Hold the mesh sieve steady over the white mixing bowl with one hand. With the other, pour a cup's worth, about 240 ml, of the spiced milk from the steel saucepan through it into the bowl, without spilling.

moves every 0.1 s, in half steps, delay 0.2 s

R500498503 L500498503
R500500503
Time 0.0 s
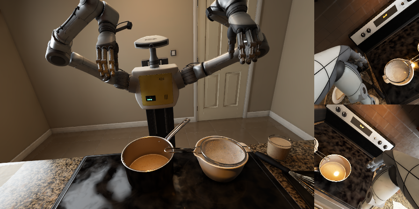C522 R453522402500600500501500400104t509490633i525612635m507613635r489613631e374501450 L565519389500600500499500600104t509510633i525388635m506387635r489387631e622517463

hold
Re498494497 L498500504e503494500
Re495488496 Le507488503
Re492486496 Le507486503
Re492486496 Le507484503
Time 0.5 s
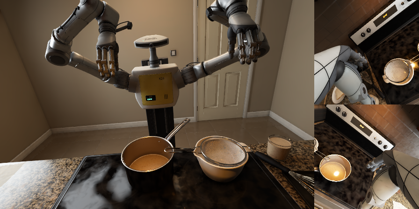C522 R453522402500600500501500400104t509490633i525612635m507613635r489613631e374500450 L565519389500600500499500600104t509510633i525388635m506387635r489387631e622517464

Re492482496 L498500501e508480504
R498500501e491478494 Le509478506
Re491476494 Le512476506
Re491476494 Le510474507
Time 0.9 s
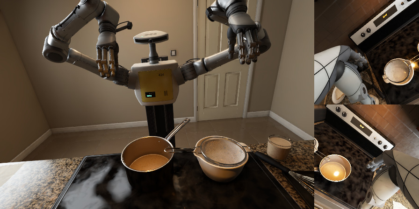C522 R453522402500600500501500400104t509490633i525612635m507613635r489613631e372496450 L565519389500600500499500600104t509510633i525388635m506387635r489387631e624513465

Re493476493 Le509474506
R498500504e493476493 Le509474506
Re493474493 Le509474506
Re493474493 Le508472504
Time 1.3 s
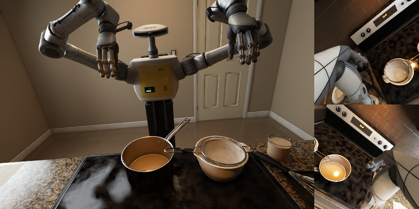C522 R453522402500600500501500400104t509490633i525612635m507613635r489613631e371491449 L565519389500600500499500600104t509510633i525388635m506387635r489387631e627507467

Re494474492 Le508472504
Re494474492 Le508472504
Re495476493 L500498503e505474504
Re497480495 Le504478502
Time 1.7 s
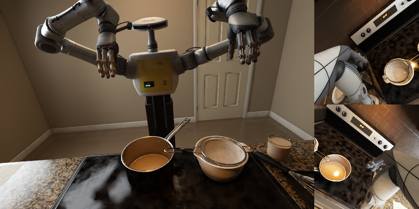C522 R453522402500600500501500400104t509490633i525612635m507613635r489613631e369483447 L565519389500600500499500600104t509510633i525388635m506387635r489387631e629499470

R500498503e498484494 Le503482500
Re498486494 Le502484499
Re499490496 L498496504e502488499
R498496504e499494496 L498496504e500492497
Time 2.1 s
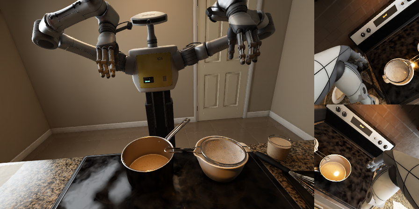C522 R453522402500600500501500400104t509490633i525612635m507613635r489613631e368480447 L565519389500600500499500600104t509510633i525388635m506387635r489387631e630496471

Re499498496
hold
hold
R498498501
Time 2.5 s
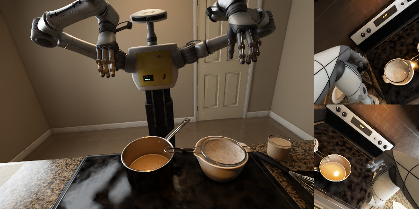C522 R453522402500600500501500400104t509490633i525612635m507613635r489613631e368478446 L565519389500600500499500600104t509510633i525388635m506387635r489387631e631493472

R501500502
R509504506503502493500
R521514509507502485500
R535524514511504475500e500516490
R549532521519510464500e498522487
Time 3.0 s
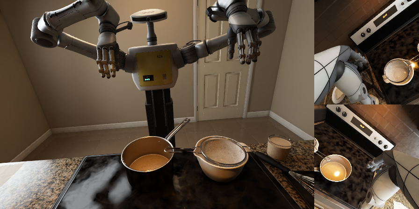C522 R455523402503600502500502400104t509490633i525612635m507613635r489613631e368479445 L565519389500600500499500600104t509510633i525388635m506387635r489387631e631493472

R562536529526514454500e502530482
R577536536533518447500e501538477
R585532543543524440500e497546475
R591524548555532432500e499554474
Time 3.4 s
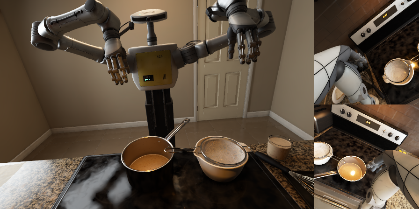C522 R466529406526596513496515401104t509490633i525612635m507613635r489613631e368483443 L565519389500600500499500600104t509510633i525388635m506387635r489387631e631493471

R594514549567540425500e497562475
R590502544580548423500e497570475
R582488535592554425500e495576476
R570478519604558426500e493582480
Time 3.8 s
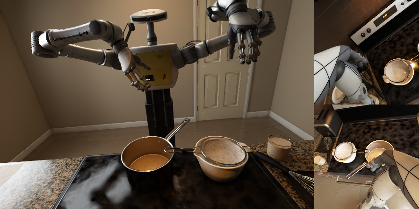C522 R487533416571563533491555417104t509490633i525612635m507613635r489613631e368493438 L565519389500600500499500600104t509510633i525388635m506387635r489387631e631494471

R557474501617562427500
R540476477629566430500
R522486455637566434500
R505502438643564435500
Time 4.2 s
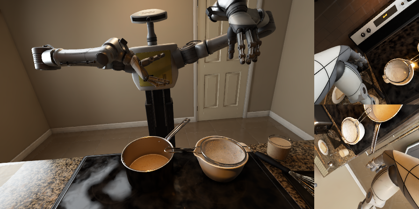C522 R504527420598494516510597478104t509490633i525612635m507613635r489613631e368508433 L565519389500600500499500600104t509510633i525388635m506387635r489387631e631493472

R488524428646562436500
R475548424644562437500
R468568427640560437500e501604512
R462584436632558438500e506600515
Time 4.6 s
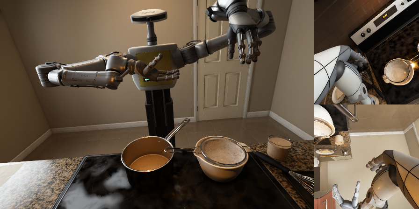C522 R505526404579470446559560553104t509490633i525612635m507613635r489613631e367527433 L565519389500600500499500600104t509510633i525388635m506387635r489387631e631493472

R460592450620556437500e508596519
R460592467608554441500e509588520
R463586482594552446500e513578518
R467576492580550450500e516570516
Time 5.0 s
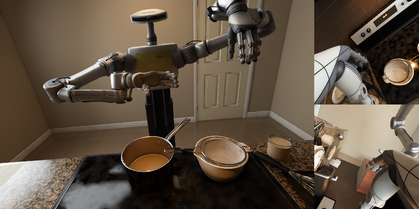C522 R496547387539524411589465530104t509490633i525612635m506613635r489613631e368551437 L565519389500600500499500600104t509510633i525388635m506387635r489387631e631493472

R471566501565546456500e518562514
R473554507552540463500e516550513
R477546509543534467500e515542511
R480536509533530474500e514534510
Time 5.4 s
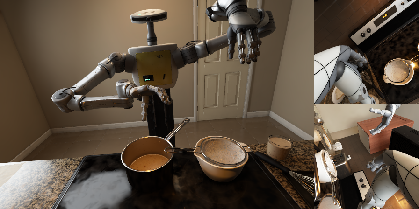C522 R489563386527558423574436478104t509490633i525612635m506613635r489613631e371561439 L565519389500600500499500600104t509510633i525388635m506387635r489387631e631493472

R484528509525524480500e512526506
R489518508518516487500
R492510506510510493500
hold
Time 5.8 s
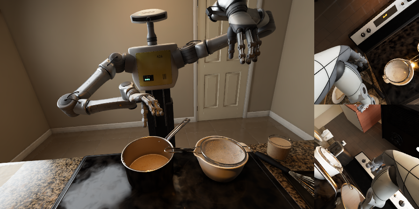C522 R485572388525572435552433447104t509490633i525612635m506613635r489613631e373569442 L565519389500600500499500600104t509510633i525388635m506387635r489387631e631493471

hold
hold
hold
R500498503
R498496504
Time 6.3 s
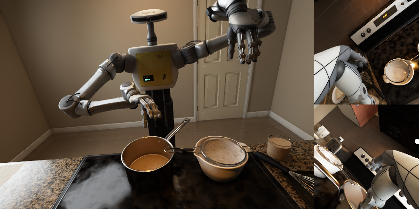C522 R484574388524574437548434441104t509490633i525612635m506613635r489613631e374571442 L565519389500600500499500600104t509510633i525388635m506387635r489387631e631493471

hold
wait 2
R497504507t500503501i500497501m500496500r500497500 L490506497t500497501i500503501m500503500r500504500
R495510511t501507501i500493501m500493500r500493500 L480518492t501493501i500507501m500507500r500507500
R493520515t502510500i500490500m500490500r500490500 L464536484t502490500i500510500m500510500r500510500
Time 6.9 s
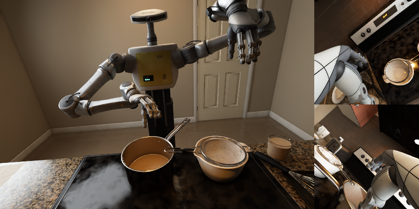C522 R484573389524574437548434442104t509490633i525612635m506613635r489613631e374571442 L565519389500600500499500600104t509510633i525388635m506387635r489387631e631493471

R491528519t502511500i500490500m500489500r500489500 L449552477t502489500i500510500m500511500r500510500
R491534521t502509499i500491499m500489500r500489500e492518523 L438564471500502500500t502491499i500509499m500511500r500511500
R491532521t501509500i500491500m500489500r500489500 L430572467t501491500i500509500m500511500r500511500
R493524517t502510500i500490500m500489500r500489500 L426578465498502501500t502490500i500510500m500511500r500511500
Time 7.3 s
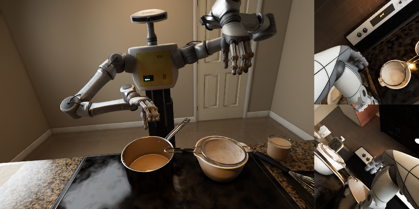C522 R483578392524574437548434442083t511502634i525601636m506601635r489601631e373574445 L557528385500600500499500600083t511498634i525399636m506399635r489398631e628497464

R496516512t501505500i500495500m500495500r500495500 L426580465t502490500i500511500m500511500r500511500
Rt501504500i500496500m500495500r500496500 L426578465t502489500i500511500m500511500r500511500
Rt500502500i500499500m500499500r500498500 L426578465t502489500i500511500m500510500r500510500
Rt500510500i500494500m500496500 L426578465498502501500t500494500i500503500m500502500r500505500e448548437
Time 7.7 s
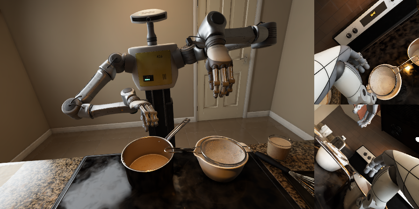C522 R482583395524574437548434442063t512511634i525591636m506590635r489590631e371577449 L542545377500600500501500600058t513487634i525412636m506413635r489412631e621505449

Rt500502500i500498500m500499500 L427578463t500502500i500501500m500501500r500501500
Rt500505500i500497500m500498500 L427576463t500501500i500502500m500502500r500502500
Rt499497500i500501500m500501500 L428576465500500503500t500498500
L434572466t501489499i500506499m500503499r500502500
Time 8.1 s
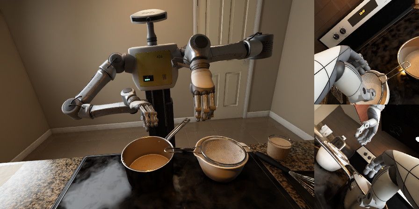C522 R482583395524574437548434442054t513517634i525587636m506587635r489589631e371577449 L526562368499600501502499600047t513481634i525418636m506418635r489419631e609516435

L442564470498502501500t500499500i500501500m500501500
L456546480t500501500
L471530486t500503501
L488514494
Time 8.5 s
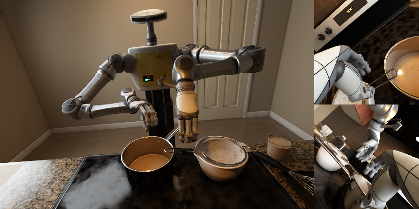C522 R482583394524574437548434441057t513515634i525587636m506588635r489589631e371577449 L512577361499600501502499600038t514476634i525423635m506421635r489421631e597527425

hold
hold
L501498502498500501500
hold
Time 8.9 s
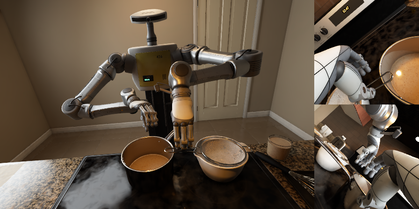C522 R482583395524574437548434442057t513514634i525587636m506588635r489589631e371577449 L510580360498600500503500600040t514478634i525422636m506421635r489421631e593530423

hold
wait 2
L502496503
R502498503
L501496504
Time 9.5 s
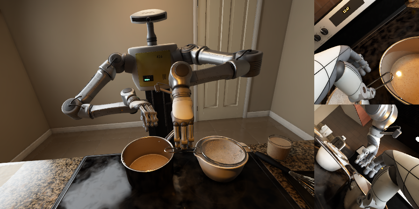C522 R482583395524574437548434442057t513514634i525587636m506588635r489589631e371577449 L510580360498600500503500600040t514478634i525422636m506421635r489421631e593530423

hold
hold
hold
L500504503
L500514503
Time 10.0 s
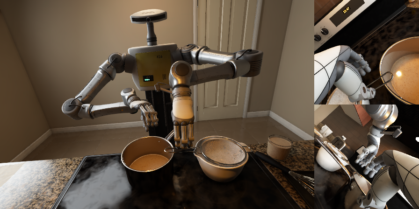C522 R482583395524574437548434442057t513514634i525587636m506588635r489589631e372578449 L510579360498600500503500600040t514478634i525422636m506421635r489421631e593530423

L500528503
L500538503e498518501
L500542503500500503500
L500540503
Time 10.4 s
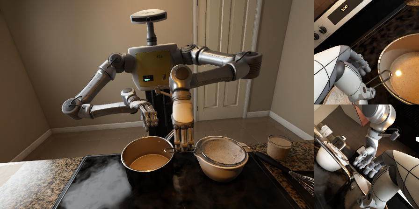C522 R482583395524574437548434442057t513514634i525587636m506588635r489589631e372578449 L510584360498600500503500600040t514478634i525422636m506421635r489421631e593532423

L500532503
L498522504
hold
hold
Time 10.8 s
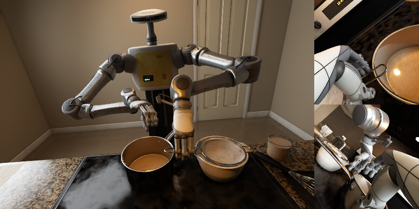C522 R482583395524574437548434442057t513514634i525587636m506588635r489589631e372577449 L509592360497600500503500600040t514478634i525422636m506421635r489421631e593537424

L501498502
hold
Lt500497500i500502500m500502500r500502500
Lt501494500i500505500m500505500r500505500
Li500505500
Lt501495500i500505500m500505500r500505500
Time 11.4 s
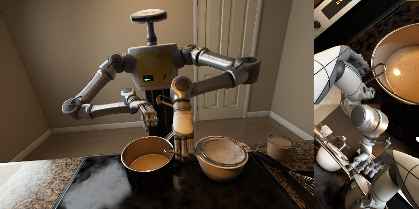C522 R482583395524574437548434442057t513514634i525587636m506588635r489589631e372577449 L509593360497600500503500600038t514476634i525422636m506422635r489422631e593538424

Lt501496500i500505500m500505500r500505500
Lt501496500i500505500m500505500r500505500
Lt501496500i500506500m500505500r500505500
Lt501496500i500506500m500505500r500505500
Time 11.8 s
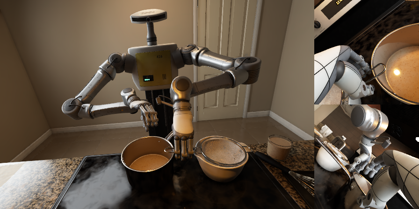C522 R482583395524574437548434442057t513514634i525587636m506588635r489589631e372577449 L509593360497600500503500600025t515470634i525429636m506429635r489429631e593538424

Lt501496500i500506500m500505500r500505500
Lt501496500i500506500m500505500r500505500
Lt501496500i500506500m500505500r500505500
Lt500501500i500501500m500505500r500505500
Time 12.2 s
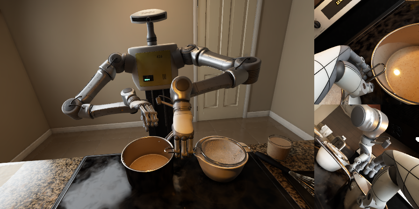C522 R482583395524574437548434442057t513514634i525587636m506588635r489589631e372577449 L509593360497600500503500600014t516466634i525436636m506435635r489434631e593538424

Li500500499m500505500r500500499
Lt500500499m500505500
Lt500497499i500502499m500500499r500501500
Lt501493498i499505499m500500499r499500500
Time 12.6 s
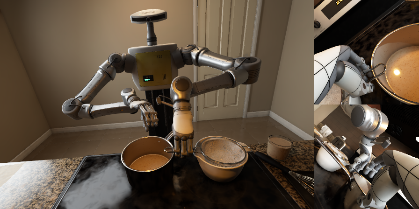C522 R482583395524574437548434442057t513514634i525587636m506588635r489589631e372577449 L509593360497600500503500600012t516467635i525437636m506441636r489437631e593538424

Lt501492499
Lt501493499r500501500
Lt500495499i500504499
Lt500496499r501500500
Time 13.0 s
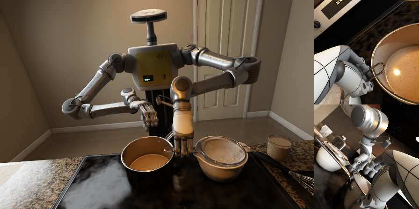C522 R482583395524574437548434442057t513514634i525587636m506588635r489589631e372577449 L509593360497600500503500600007t516463634i525439635m506442635r488437631e593538424

Lt500496499r500501499
Lt500496499
L500496503501500502500
L500492503500500503500
L502488506499502506500
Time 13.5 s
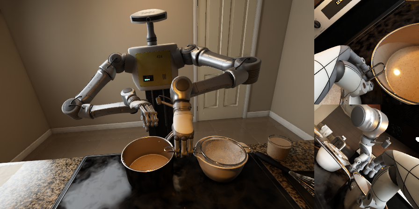C522 R482583395524574437548434442057t513514634i525587636m506588635r489589631e372577449 L509593360497600500503500600007t516464634i525439635m506442635r489437631e593538424

L504484512500506507500
L503484525500514507500t500495499r500499500
L503486539501522504500
L506486550502530506500
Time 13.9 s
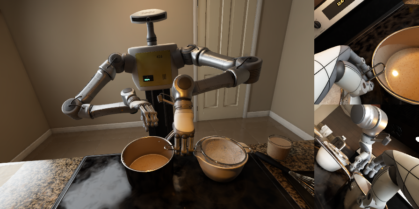C522 R482583395524574437548434442057t513514634i525587636m506588635r489589631e372577449 L509591361493600500504500600007t516464634i525439635m506442635r489438631e595538425

L510484552502534506500
L514486551502538506500e548476532
L518488549502538506500
L520488545503538505500
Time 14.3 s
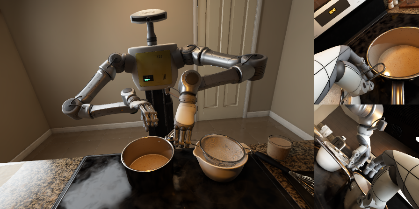C522 R482583395524574437548434442057t513514634i525587636m506588635r489589631e372578449 L511588371489599503528500596007t516463634i525439635m506442635r489436631e607534433

L523488543503538505500
L528486539503538505500t500496499
L531488540503538505500t500496499
L533488536503538505500t500496499
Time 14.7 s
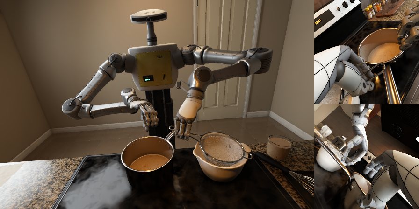C522 R482583395524574437548434442057t513514634i525587636m506588635r489589631e372578449 L514586380488599507550500587007t516463634i525439635m506442635r489436631e613530438

L536488533505538504500t499496499
L538486529507538503500t499496499
L539488527507538503500t499496499
L539490524504538502500t499496499
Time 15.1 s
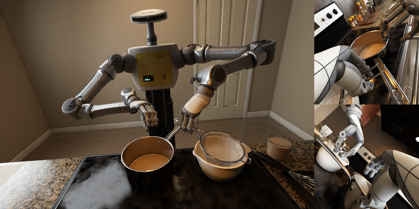C522 R482583395524574437548434442057t513514634i525587636m506588635r489589631e372578449 L522584387487598513572500570007t516463634i525439635m506442635r489436631e621522446

L541492523501540502500t499496499
L541496523502540499500t499496499
L543498519502538499500t499496499
L543502516499538498500t499496499
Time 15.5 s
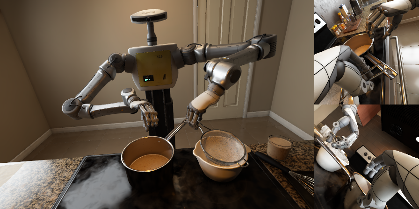C522 R482583395524574437548434442057t513514634i525587636m506588635r489589631e372578449 L530582393490598518588500547007t516463634i525439635m506442635r489436631e624517450

L545506515497538500500t499496499
L545508512496540498500t499496499e500506500
L545508508496540498500t499496499
L547510504496538498500t499496499
